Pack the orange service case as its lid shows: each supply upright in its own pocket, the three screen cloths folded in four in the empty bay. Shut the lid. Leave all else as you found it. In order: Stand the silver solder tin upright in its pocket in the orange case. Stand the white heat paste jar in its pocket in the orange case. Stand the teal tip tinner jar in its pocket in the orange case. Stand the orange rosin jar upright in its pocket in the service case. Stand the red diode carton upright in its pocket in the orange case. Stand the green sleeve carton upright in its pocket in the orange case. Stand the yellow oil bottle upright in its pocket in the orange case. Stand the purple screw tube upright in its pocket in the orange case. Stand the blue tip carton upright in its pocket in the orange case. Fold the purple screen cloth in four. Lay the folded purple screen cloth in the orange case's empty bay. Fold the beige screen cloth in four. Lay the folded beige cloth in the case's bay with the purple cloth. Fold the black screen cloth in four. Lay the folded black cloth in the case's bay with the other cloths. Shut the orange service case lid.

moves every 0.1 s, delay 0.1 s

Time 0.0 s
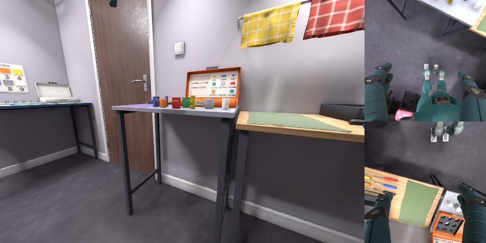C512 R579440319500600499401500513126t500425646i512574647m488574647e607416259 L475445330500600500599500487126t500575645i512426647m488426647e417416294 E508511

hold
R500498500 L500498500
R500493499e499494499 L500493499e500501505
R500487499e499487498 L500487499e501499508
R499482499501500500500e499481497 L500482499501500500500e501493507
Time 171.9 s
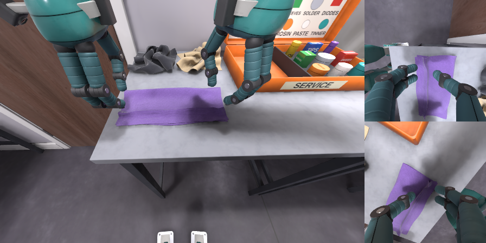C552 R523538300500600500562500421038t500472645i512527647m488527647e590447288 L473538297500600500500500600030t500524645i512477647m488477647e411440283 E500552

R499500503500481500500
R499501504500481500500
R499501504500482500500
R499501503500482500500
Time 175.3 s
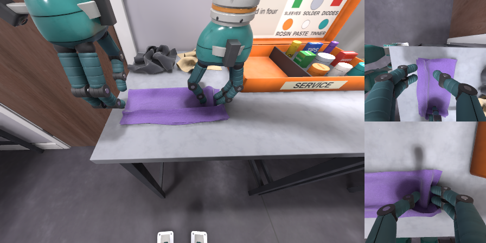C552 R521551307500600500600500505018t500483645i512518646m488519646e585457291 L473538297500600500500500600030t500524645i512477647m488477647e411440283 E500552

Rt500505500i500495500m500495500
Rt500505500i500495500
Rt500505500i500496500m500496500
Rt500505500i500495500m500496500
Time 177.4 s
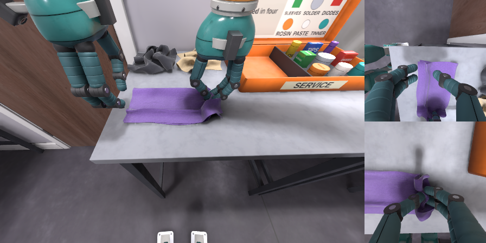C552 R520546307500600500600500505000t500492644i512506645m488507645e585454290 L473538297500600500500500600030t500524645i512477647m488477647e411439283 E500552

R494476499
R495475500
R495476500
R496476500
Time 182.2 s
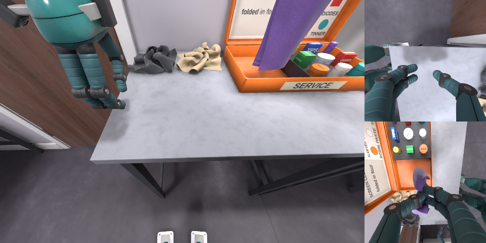C552 R564492327500600500503500400000t500493644i512505645m488506645e610426269 L473538297500600500500500600030t500524645i512477647m488477647e411440283 E500552

R499507500
R500504500
hold
hold
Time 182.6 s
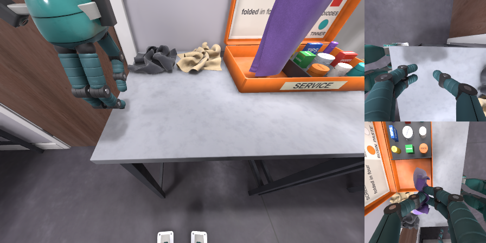C552 R564494327500600500503500400000t500493644i512505645m488506645e610426269 L473538297500600500500500600030t500524645i512477647m488477647e411440283 E500552

hold
hold
hold
hold
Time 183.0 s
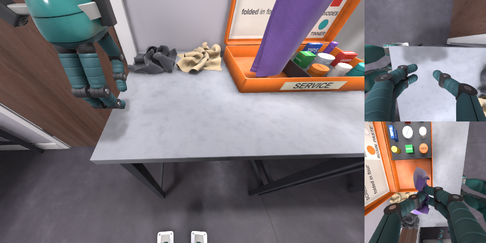C552 R564494327500600500503500400000t500493644i512505645m488506645e610426269 L473538297500600500500500600030t500524645i512477647m488477647e411440283 E500552

hold
hold
hold
hold
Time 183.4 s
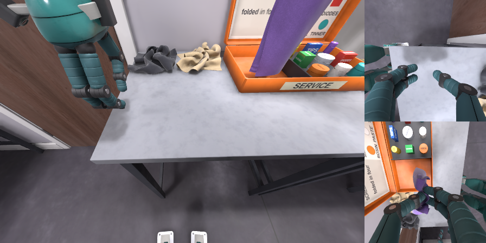C552 R564494327500600500503500400000t500493644i512505645m488506645e610426269 L473538297500600500500500600030t500524645i512477647m488477647e411440283 E500552

hold
hold
hold
hold
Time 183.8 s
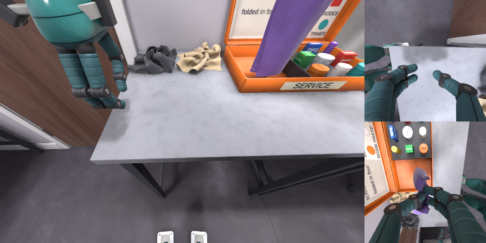C552 R564494327500600500503500400000t500493644i512505645m488506645e610426269 L473538297500600500500500600030t500524645i512477647m488477647e411440283 E500552

R499502499
R499504497
R499507495
R499508495
R499510497
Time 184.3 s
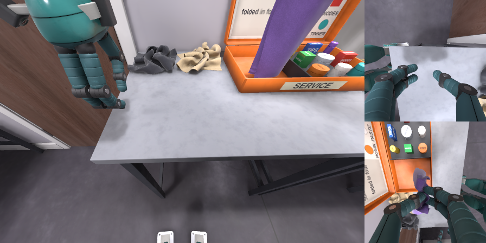C552 R563496325500600500503500400000t500493644i512505645m488506645e611427269 L473538297500600500500500600030t500524645i512477647m488477647e411440283 E500552

R499510500
R499510504
R500509508
R500509512
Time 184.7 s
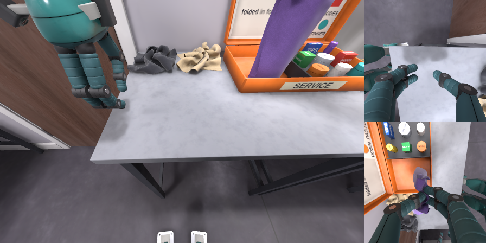C552 R563500326500600500503500400000t500493644i512505645m488506645e611429270 L473538297500600500500500600030t500524645i512477647m488477647e411440283 E500552

R500509514
R499509515
R499509516
R499510516
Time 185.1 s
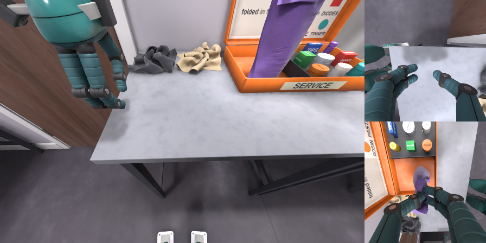C552 R563504332500600500503500400000t500493644i512505645m488506645e607432274 L473538297500600500500500600030t500524645i512477647m488477647e411440283 E500552

R500511516
R500512515
R500513515
R500514514
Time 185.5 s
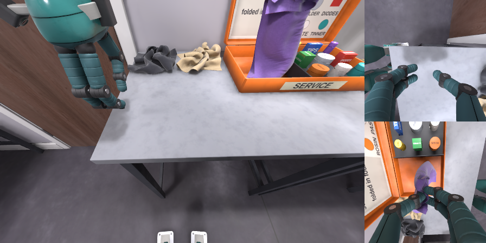C552 R563509339500600500503500400000t500493644i512505645m488506645e603436279 L473538297500600500500500600030t500524645i512477647m488477647e411440283 E500552

R499515513
R499514513
R500514513
R500514514
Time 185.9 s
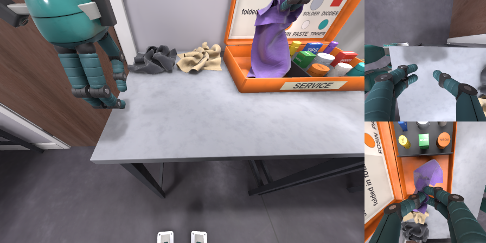C552 R562516344500600500503500400000t500493644i512505645m488506645e599441282 L473538297500600500500500600030t500524645i512477647m488477647e411440283 E500552

R500514513
R499514513
R499514514
R500514514
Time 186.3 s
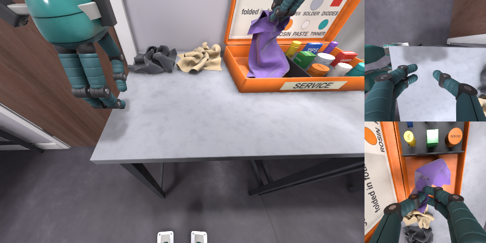C552 R562522350500600500503500400000t500493644i512505645m488506645e594446286 L473538297500600500500500600030t500524645i512477647m488477647e411440283 E500552

R500514513
R499512510
R499508507
R500504504
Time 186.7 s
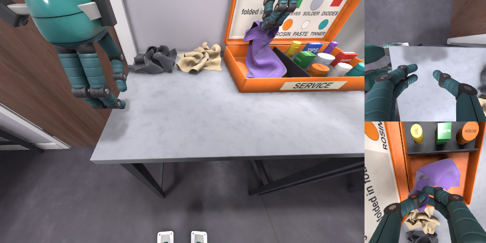C552 R562527355500600500503500400000t500493644i512505645m488506645e590451288 L473538297500600500500500600030t500524645i512477647m488477647e411440283 E500552

hold
hold
hold
hold
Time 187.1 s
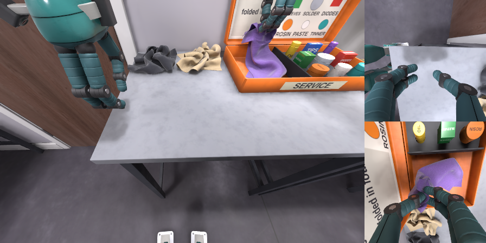C552 R562528356500600500503500400000t500493644i512505645m488506645e589451289 L473538297500600500500500600030t500524645i512477647m488477647e411440283 E500552

hold
R500499500
hold
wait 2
R500493497
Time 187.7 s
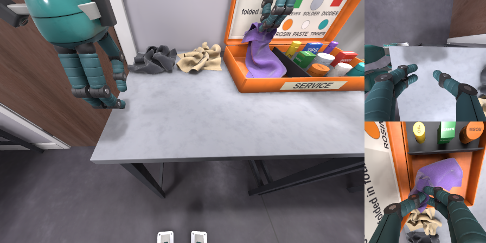C552 R562528356500600500503500400000t500493644i512505645m488506645e589451289 L473538297500600500500500600030t500524645i512477647m488477647e411440283 E500552

R500486493
R501478490
R501473486e512477491
R501470485
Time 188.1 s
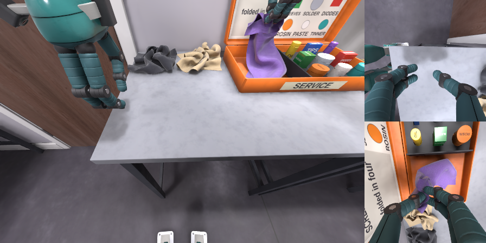C552 R562519352500600501503501400000t500493644i512505645m488506645e594444286 L473538297500600500500500600030t500524645i512477647m488477647e411440283 E500552

R500469484
R500470485499498500500
R499470485499497500500
R498470485500496500500
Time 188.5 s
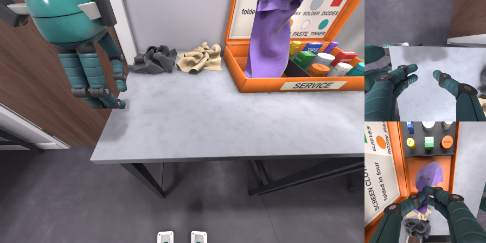C552 R562506345500600500506500400000t500493644i512505645m488506645e599436281 L473538297500600500500500600030t500524645i512477647m488477647e411440283 E500552

R498470485500495500500
R497470485500494500500
R496471484499494500500
R494474483499493500500
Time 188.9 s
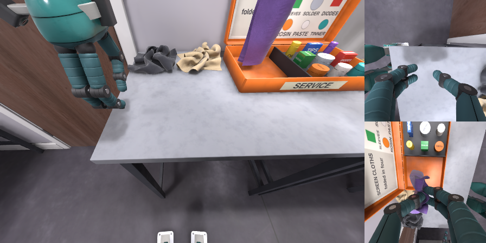C552 R561493338500600500514500401000t500493644i512505645m488506645e602429276 L473538297500600500500500600030t500524645i512477647m488477647e411440283 E500552

R491480482500490500500
R489488482500486500500
R487493483500483500500
R486497483499482500500e501494496
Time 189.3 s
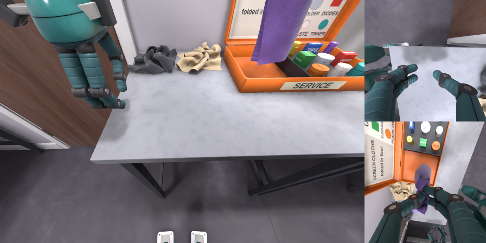C552 R556487331500600501533501406000t500493644i512505645m488506645e604426273 L473538297500600500500500600030t500524645i512477647m488477647e411440283 E500552

R485499482499482500500
R483500482500482500500i500486493
R483500482500482500500
R484500482499482500500
